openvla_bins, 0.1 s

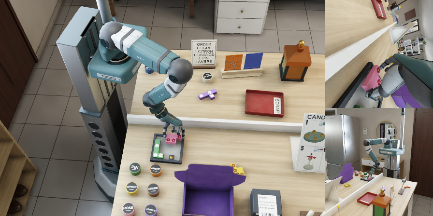R 57 141 1776, -1 88 48, 99 8 -12, 49, tips 16 4 125, 15 91 126, 7 44 63. Base. Camera 2373, -6 -59 -81

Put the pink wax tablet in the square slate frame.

127 129 128 128 127 129 88 128 128 128 128 128 128 128 128 128 128 128 128
